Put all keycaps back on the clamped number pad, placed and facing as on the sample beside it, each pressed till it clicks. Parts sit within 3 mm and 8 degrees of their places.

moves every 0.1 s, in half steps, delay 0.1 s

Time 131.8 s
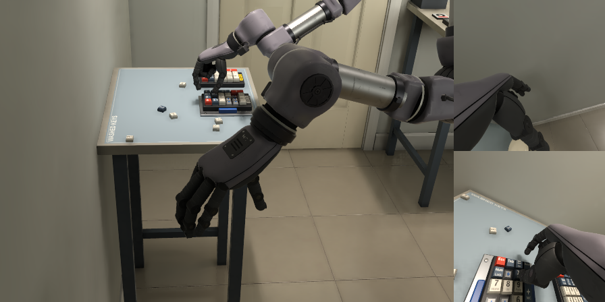C531 R493663609488599497404489526020t515522625i523570625m505544574r489540566l473537559e594586623 L505623411500600500594500535096t515512623i526395624m505394625r484394622l460398603e600592452

R496466497505500479500t500502499
R501472497t500503499
R502486499
R502496499
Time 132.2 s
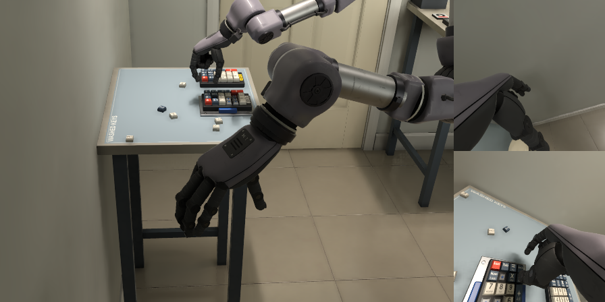C531 R493656609500600500404500527019t515522625i523570625m505544574r489540566l473537559e592587623 L505623411500600500594500535096t515512623i526395624m505394625r484394622l460398603e600592452

hold
hold
R500500500 B501501500
B506507500
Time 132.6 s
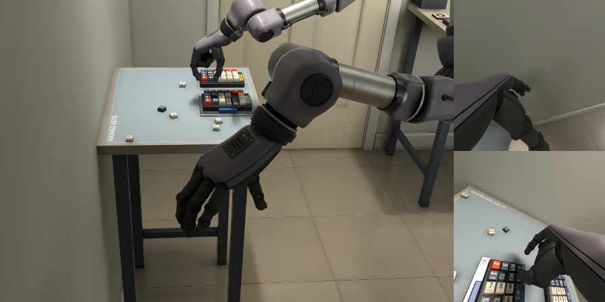C531 R493656609500600500404500527019t515523625i523570625m505544574r489540566l473537559e593587623 L505623411500600500594500535096t515512623i526395624m505394625r484394622l460398603e600592452

B516519500
B526530500
B532537500
B532536500
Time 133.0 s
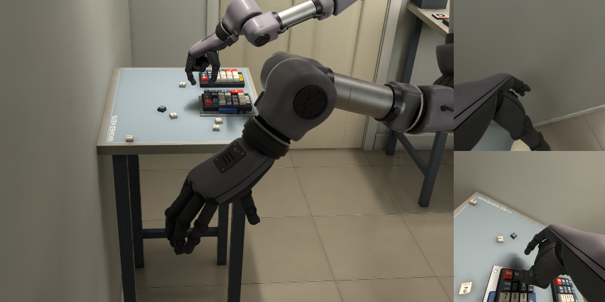C531 R489656598500600500404500527019t515523625i523570625m505544574r489540566l473537559e589586615 L501623400500600500594500535096t515512623i526395624m505394625r484394622l460398603e597592443

B526530500
B516519500
hold
hold
